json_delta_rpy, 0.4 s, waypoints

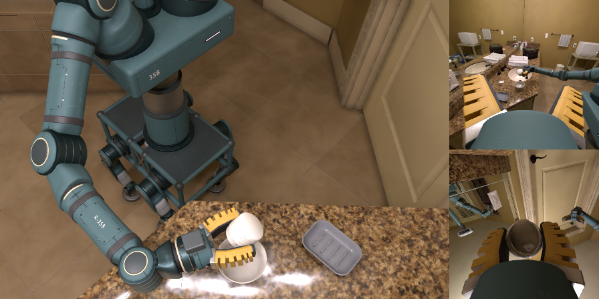R 656 -302 176, 46 88 13, -88 47 1, 49. L 542 193 470, 18 -98 -7, -98 -18 -11, 87. Camera 834 -550 890, -39 42 -82, 72 70 2

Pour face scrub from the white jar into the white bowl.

{"right": {"position": {"x": -1.0, "y": 3.5, "z": 213.7}, "rotation": {"roll": -0.8, "pitch": 0.0, "yaw": 0.1}, "grip": 0.45}, "left": {"position": {"x": -1.2, "y": 2.9, "z": 0.1}, "rotation": {"roll": -0.1, "pitch": 0.0, "yaw": 0.0}}}
